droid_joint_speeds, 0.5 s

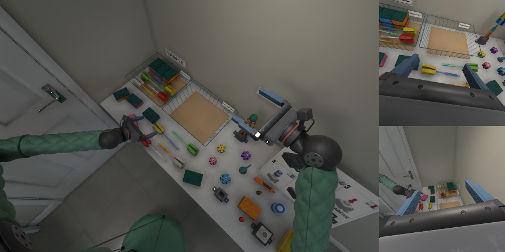R joints 52 25 -31 107 96 -59 144, 785 31 583, 13 98 -16, 98 -10 16, 110. L joints -21 68 -4 136 13 -46 -125, 596 405 219, 83 -10 -55, -12 -99 0, 110. Torso joints 791. Base. Camera 472 -19 1040, 29 29 -91, 66 -75 -3

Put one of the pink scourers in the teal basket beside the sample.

[0.00, 0.00, 0.00, 0.01, 0.00, 0.00, 0.00, 0.00, 0.00, 0.00, 0.00, 0.01, 0.00, -0.01, 0.00, 0.00, 0.000, 0.084, 0.011, 0.467]
